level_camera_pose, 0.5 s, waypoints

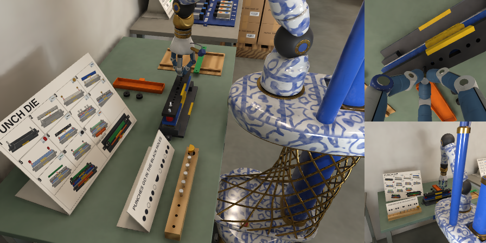R -3 568 931, -3 100 1, -95 -3 -32, 6, tips 0 -11 146, 9 5 146, -11 6 146. Base. Camera 1530, 0 66 75, 100 0 0
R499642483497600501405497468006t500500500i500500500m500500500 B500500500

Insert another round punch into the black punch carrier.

R499648483496600501405496468000t500510495i485493491m514493492
